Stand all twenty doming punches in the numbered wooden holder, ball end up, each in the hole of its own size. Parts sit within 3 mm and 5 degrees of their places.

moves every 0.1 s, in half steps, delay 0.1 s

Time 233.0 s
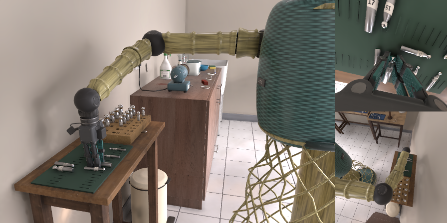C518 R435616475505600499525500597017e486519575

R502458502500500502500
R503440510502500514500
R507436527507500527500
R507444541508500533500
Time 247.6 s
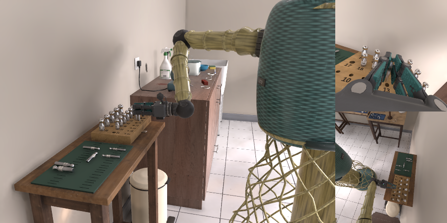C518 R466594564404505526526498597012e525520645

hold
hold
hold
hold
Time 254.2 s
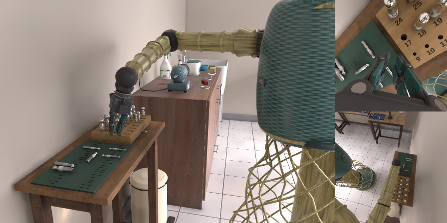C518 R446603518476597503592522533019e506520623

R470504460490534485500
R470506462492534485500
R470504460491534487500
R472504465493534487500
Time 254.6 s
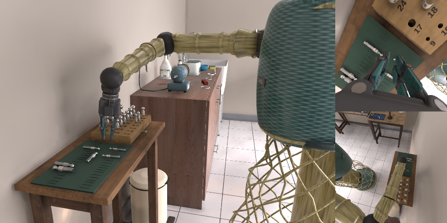C518 R439604509489599499599511507019e500522613

R470506460495536489500
R467508456495534491500
R467514456497526494500
R470516464498516496500
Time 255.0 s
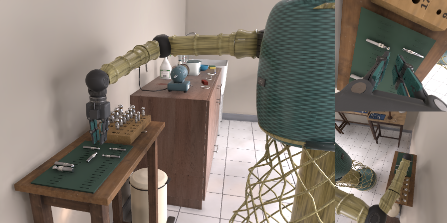C518 R432605500497600497598502481019e495525603

R482512478500508498500
hold
R500500500500500502500
hold
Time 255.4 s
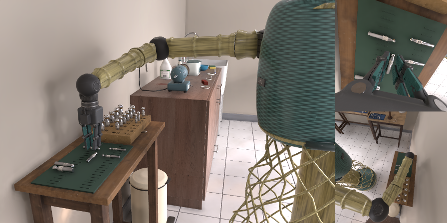C518 R428608495500600497596499473019e492527596

R502502498e502512502
R504516498e504516504
R506530499498498502500
R504532498
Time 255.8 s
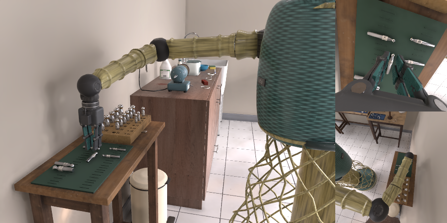C518 R429609495499600497596500473019e493529596

R504530500
R502522500
R502514500
hold
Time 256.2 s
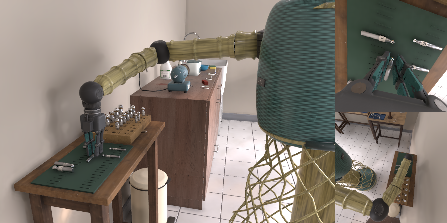C518 R429616495499600496597500474019e493532596

R500500500
hold
hold
R500500500500500500481
R500500498
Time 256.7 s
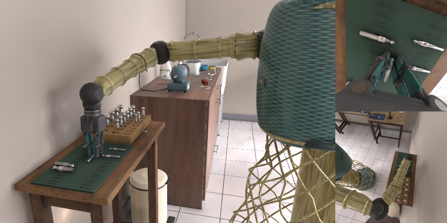C518 R429616495498600496597500474019e493532596

hold
hold
R500496498
R500478500
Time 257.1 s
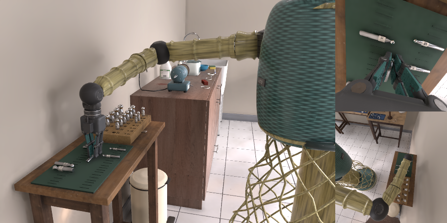C518 R429616495499600496597500474011e493532596

R502458502
R509440513501492508500
R517438524504482517500
R519450530505476523500
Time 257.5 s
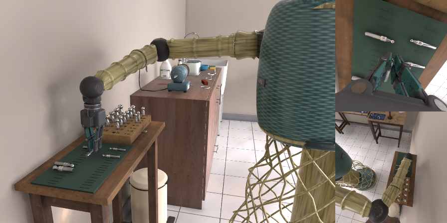C518 R430609496496600496597503476011e494527599

R519468530507472523500e523478549
R517480530509472523500
R517484530509474523500
R519486530509474523500
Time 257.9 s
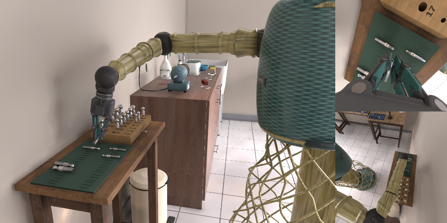C518 R434600503479598498598521496011e498521609

R518486532511474523500
R520488535513474524500
R520488535515476524500
R518490532515476524500
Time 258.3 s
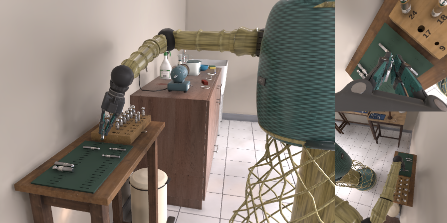C518 R438598510461592500591538518011e503517618

R518492532517476524500
R520492533518478522500
R520490533520478522500
R520492533520478522500
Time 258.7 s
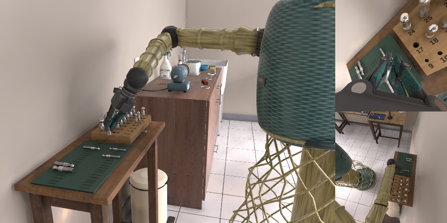C518 R442596518445583503578550538011e508514626

R520494533522478523500
R520494533524480523500
R519494530524482523500
R519494530524482523500
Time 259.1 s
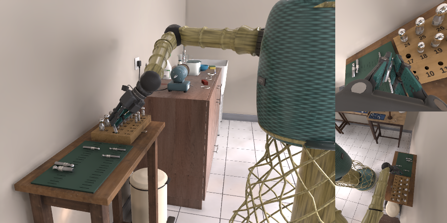C518 R446594525431572505561554558011e513513632

R520494535526484523500
R522494535526484523500
R520494533526484521500
R518496532528486521500
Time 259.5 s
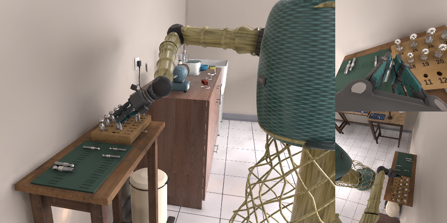C518 R450593532418557507543551575011e517512637

R518496532528488523500
R520496533529490524500
R520496535530490522500
R520496535530492522500
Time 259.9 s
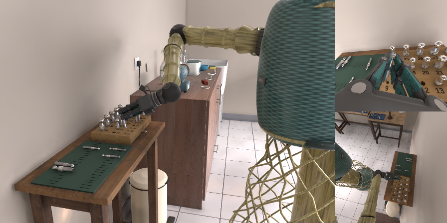C518 R454592540409541509527540588011e520513640

R520498533530494522500
R521500531530494522500
R520500535532494522500
R522502539532496522500
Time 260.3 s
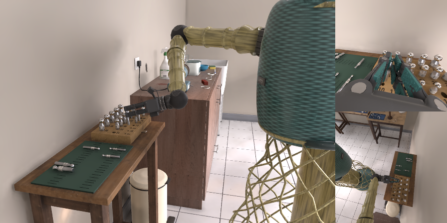C518 R458591547403524511516523596011e522514642

R522506537530498520500
R522518533524500517500
R519526528515500512500
R510518517507500505500
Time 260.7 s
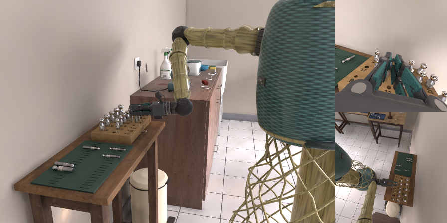C518 R463593555401507512512504599011e523516643

R505506507
hold
hold
hold
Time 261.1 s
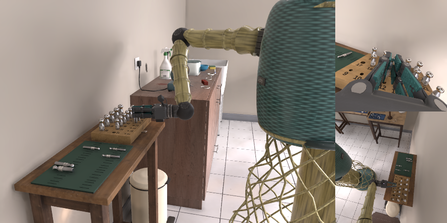C518 R465596558401504512512501599011e523517644

R500500500
hold
R498502498
hold
R500500498
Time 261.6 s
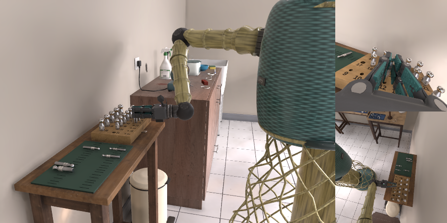C518 R464596558401504512512501599011e523517643

hold
hold
R500506498
R500512500
R500512500
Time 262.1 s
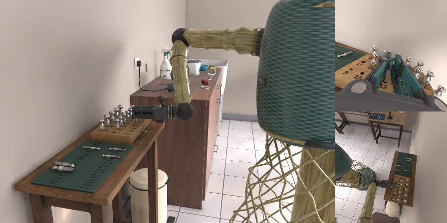C518 R464597557401504512512501599011e523518643

R500506500
R500502498
R500500500
R500500498
hold
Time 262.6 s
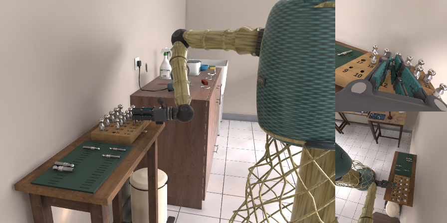C518 R464598558401504512512501599011e522519643

hold
R502498500
R500506500
R500520498
R500528498
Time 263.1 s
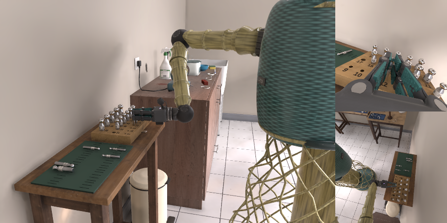C518 R464600558401504512512501599011e522519642

R500530500
R502520500
R502508498
R500502498
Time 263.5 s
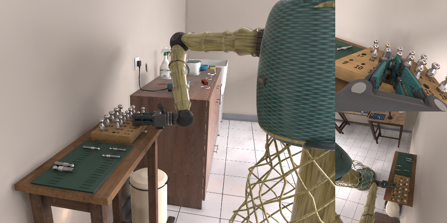C518 R464605558401504512512501599011e520523641

hold
hold
R500500500500500500510
R500500500500500500507
hold
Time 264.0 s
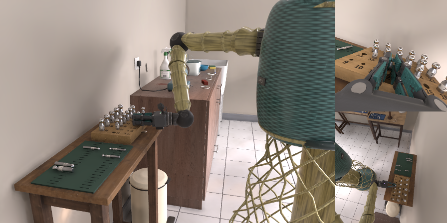C518 R464605558401504512512501599012e520523640

hold
R512492497
R533482496
R540474486507500491500
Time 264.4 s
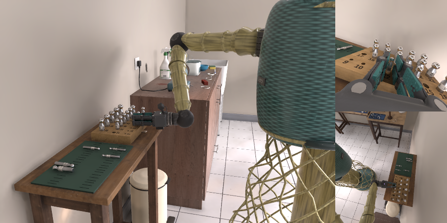C518 R465605557401504512512501599018e521523641

R535468474517502474500
R516474464527502459500
R490486463534498450500
R474494467538494448500
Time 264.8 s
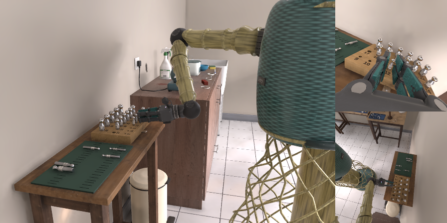C518 R472599553403520514512487598018e520516640

R467496468538490446500
R467496468538486446500
R468496466538480450500
R468496466536476452500
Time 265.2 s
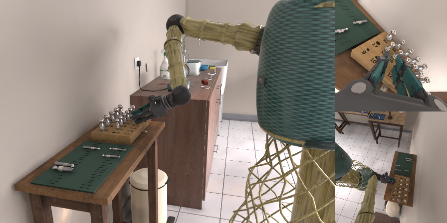C518 R466599546416551518493457590018e515498632

R467496468534472452500
R467496468534468452500
R469496468532464453500
R469496468529460455500
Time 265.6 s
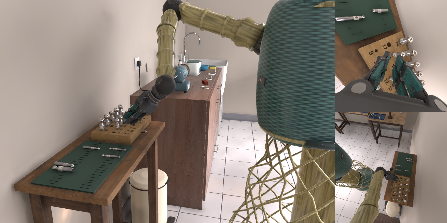C518 R459599539434573519458443571018e510479618

R469496470527456459500e493442439
R467496472525452461500e493454441
R469498472522450462500e492464445
R469498470520448464500e490474450
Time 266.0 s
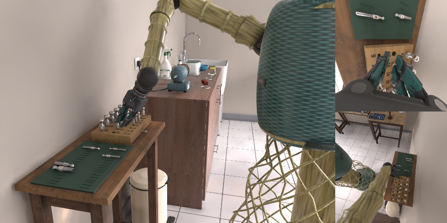C518 R452598532453586518423450539018e508466604

R469500470518446466500
R469500472514444467500
R471502472511442471500
R471502472509440475500
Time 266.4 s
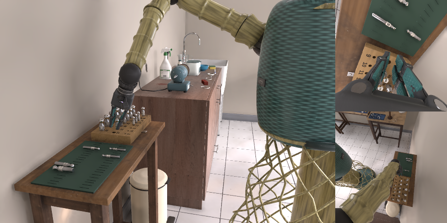C518 R446598525470594515405470497018e505462594

R469502470509438475500
R471504472507438477500
R471506472504438480500
R472508477502436482500
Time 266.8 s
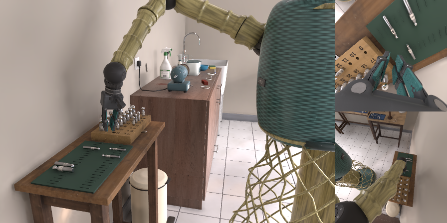C518 R439599519483598510412490453018e501469592

R474510477500436484500
R473514475500434486500
R471518472497434488500
R475526475497442492500
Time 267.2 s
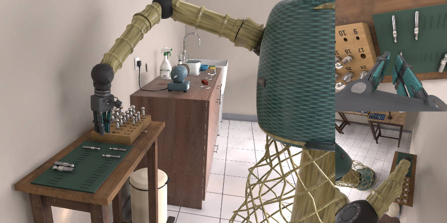C518 R433601514492600505444500417018e497479592

R480538482496458496500
R489534487498474498500
R495516493
R498502496
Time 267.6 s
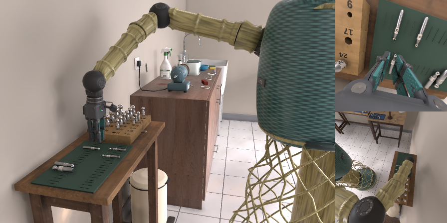C518 R429608510497600501474500403018e494489590

hold
hold
hold
R499514494
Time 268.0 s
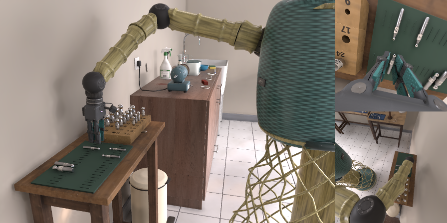C518 R429608509497600501475500403018e494489590

R499530490500498500500
R499536492
R498530496500500500500
R500518500
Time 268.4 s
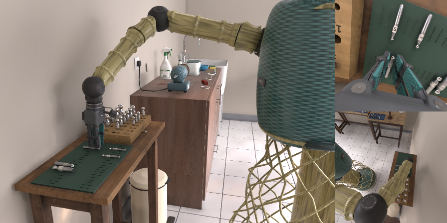C518 R428614508497600501476500403018e492493588

R502512500
R500506500
R498502498
hold
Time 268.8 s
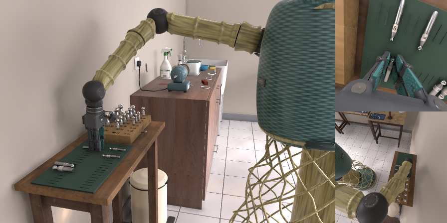C518 R428617508497600501475500403018e492495587

hold
R502500498500500500482
hold
hold
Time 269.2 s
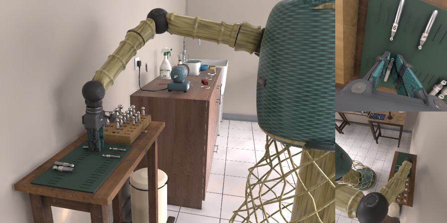C518 R428617508497600501475500403017e492495587

R500500500
R500496500
R500476500
R502454502500504500500
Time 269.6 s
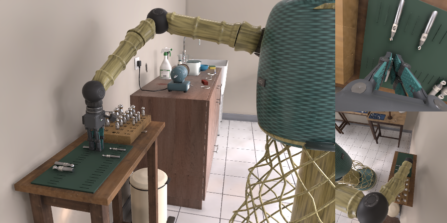C518 R428617508497600501475500403010e492494587

R507442509502526504500
R513442514503548508500
R515456514503560510500
R516470516501564510500
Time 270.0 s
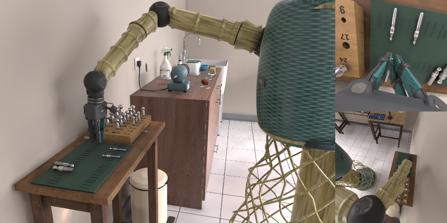C518 R429606509494600503457500409010e494485590

R518480520501564512500e515448494
R517480524500564516500e516444488
R520482522498562518500
R520484520496560520500
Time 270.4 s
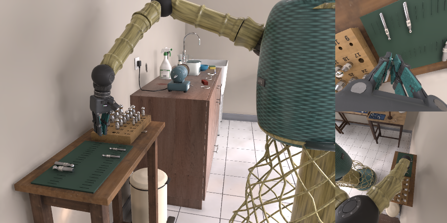C518 R433601514486599508420494440010e498474589

R520486522495560522500
R519488524493560523500
R521488525491560527500
R523488525489558529500
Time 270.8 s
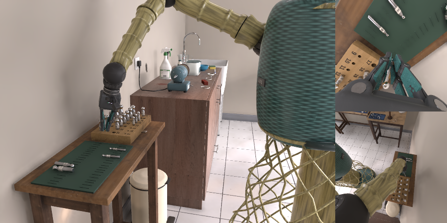C518 R437598519475596513404477481010e502464587

R524490523485556528500
R522492523482554532500e514488518
R523494525482552534500e511502529
R523492527480550536500e509512543
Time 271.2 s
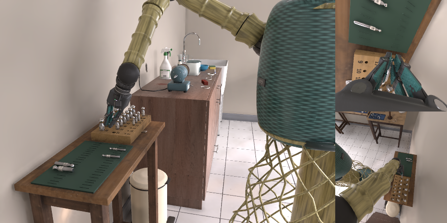C518 R442596524460590516413457525010e505458589

R523492527475548539500
R523494525473546541500
R523496525471542541500
R523496527469538543500
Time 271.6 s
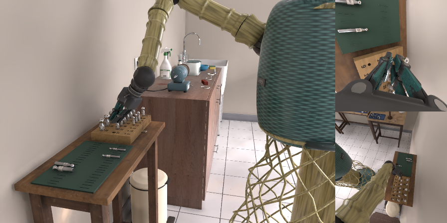C518 R447594530441579519444444560010e507463600

R523496527466534546500
R525496527466530548500
R525498529464526548500
R525500529464522550500
